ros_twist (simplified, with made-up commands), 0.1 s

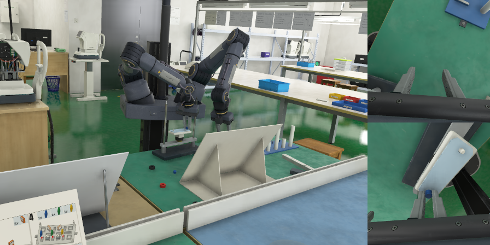R 310 66 895, -23 14 -96, -53 -85 0, 13. L 357 257 874, -24 31 -92, 79 61 0, 52. Base. Camera 1974 -493 1389, -92 30 -26, 29 95 7

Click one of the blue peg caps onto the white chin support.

right_twist: {linear: {x: 0.000, y: 0.000, z: 0.000}, angular: {x: 0.00, y: 0.00, z: 0.00}}
right_gripper: {position: 0.028}
left_twist: {linear: {x: 0.000, y: 0.000, z: 0.000}, angular: {x: 0.00, y: 0.00, z: 0.00}}
left_gripper: {position: 0.052}
cmd_vel: {linear: {x: 0.000, y: 0.000}, angular: {z: 0.00}}
